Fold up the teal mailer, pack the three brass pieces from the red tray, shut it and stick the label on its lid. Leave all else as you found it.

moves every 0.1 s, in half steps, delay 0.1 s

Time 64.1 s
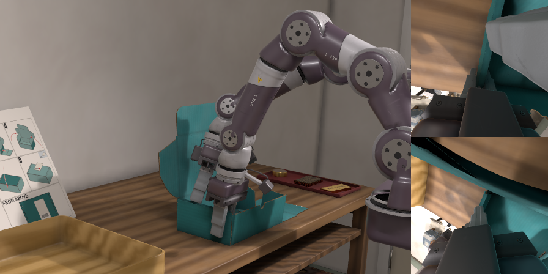C510 R498605610470593477507526596000e577520623 L512618597488599508560501580023e550503574

hold
hold
hold
hold
hold
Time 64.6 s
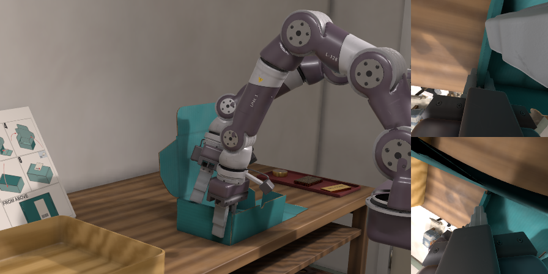C510 R498605610470593477507526596000e577520623 L513618598489599508560500580016e550503574

hold
hold
hold
hold
hold
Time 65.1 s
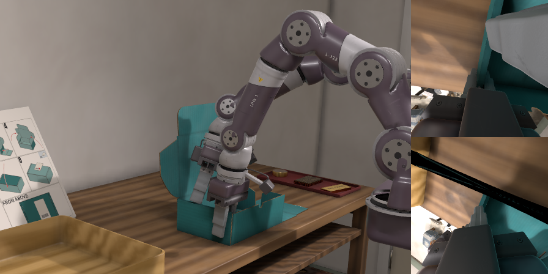C510 R498605610471593477507526596000e577521623 L512618597489599508560500580016e550503574

hold
R502506501 L498500501500500500484
R508478506503502497500
R522462518506514494500
R542460535513532488500
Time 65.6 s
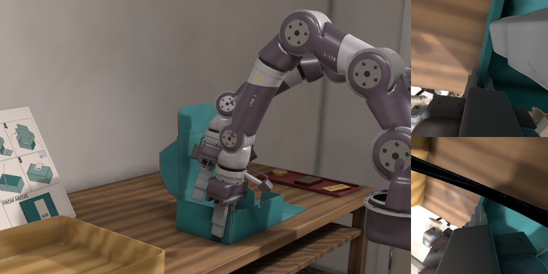C510 R499602611472594479510524596000e578519623 L512618598489599508560500580013e550502573

R574470559520556477500
R599480579525572472500
R603488586520558477500
R601494586512534486500
R599500585503516495500
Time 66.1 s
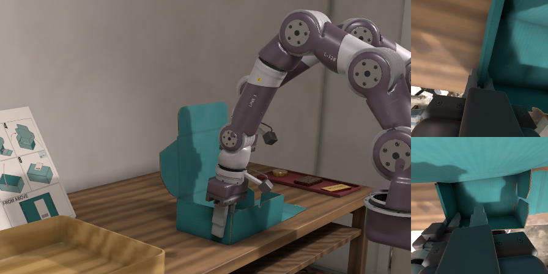C510 R522596629486599506557503582000e587504624 L512618598489599508560500580013e550502573

R598504581497504503500
R595506580494500506500
R593510579492500507500
R589514580492498509500
R588516584492498509500
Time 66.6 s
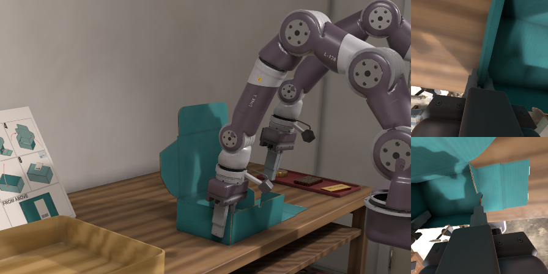C510 R547599650482598500559511580000e603493635 L512618598489599508560500580013e550502573

R589526588494500506500
R590540592493500504500e523508568 Le500502500
R582550586495498504500e516522573
R566554574497498503500e511534565 Le497502503
R546554549e503536551
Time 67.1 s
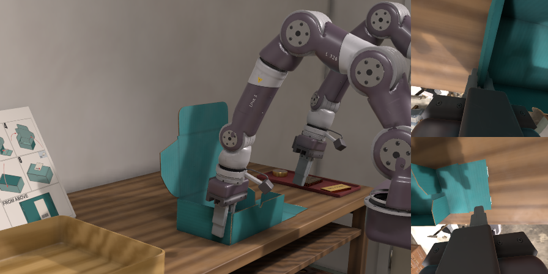C510 R570609673476597492557521580000e612493652 L512618598489599508560500580013e550503573

R527550527e490532536
R515542516
R510534512
R506520505
hold
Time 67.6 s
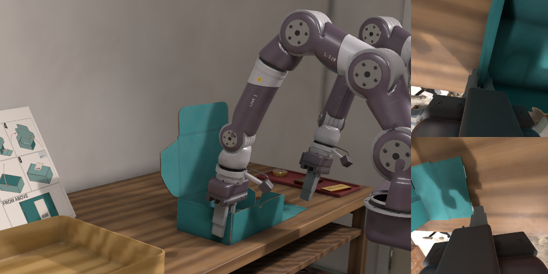C510 R575620680476597492557521580000e611502662 L512618598489599508560500580013e550502573

hold
hold
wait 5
R498498501 L499500498505500494500
R494498502 L499500498510500491500
R492498502 L499500498512500490500
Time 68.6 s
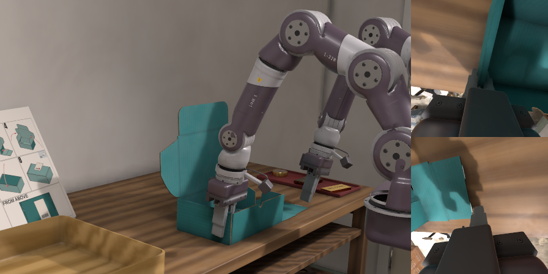C510 R575621680475597492557521580000e611503662 L512618598490599509560498580013e549502573

R494500500 L499500496510500493500
R491500490 L501500498
R488498481
R488498481 L502500499496500501500
R491498484 L504500499493500504500
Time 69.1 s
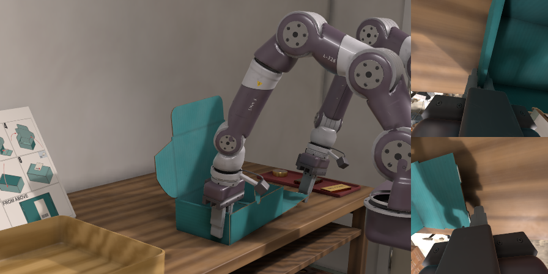C510 R572621678476597492557521580000e609503661 L512618597495599516560490580013e548503570

R492496488 L504500501490500507500
R492490488 L505500503490500507500
R492482486 L506500505495502504500
R490476482
R487474477
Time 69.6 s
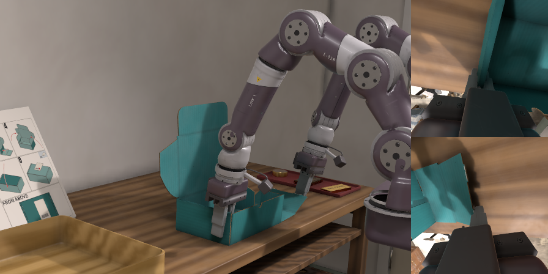C510 R570619676476597493557520580000e608501658 L512618597489599508560501580013e550502574

R484472474 L502500501
R480466468
R476460463498498501510
R476452463498498501507
R476444461498498501514
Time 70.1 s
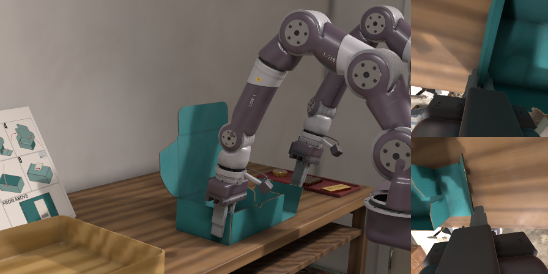C510 R565610669476597493557520580006e609495651 L512618598489599508560501580013e550502574

R474444464
R474450464497500503525
R471464461490498507500 L502500499500500500500
R468478455486496510514
R464494450486498510500
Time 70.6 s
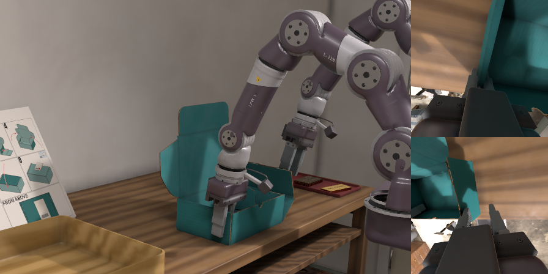C510 R557596659473596489555524580043e612488643 L512618598489599508560500580013e550502574

R458508444486498510504
R457526440483496512500
R461538439481496514495
R473540454488498510500
R487536472497500503493
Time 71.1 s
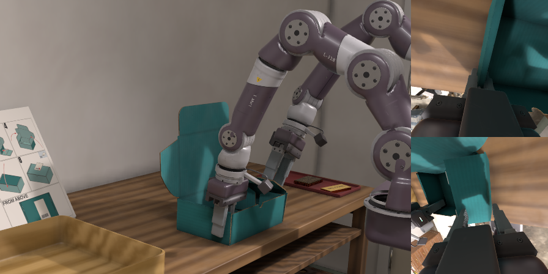C510 R546601643464590475550541576056e606494642 L512618598489599508560500580013e550502574

R497530489512502492500
R501528498523504480495 L502500501
R502528501527504479500
R501532504526504482494
R502534506523504485500
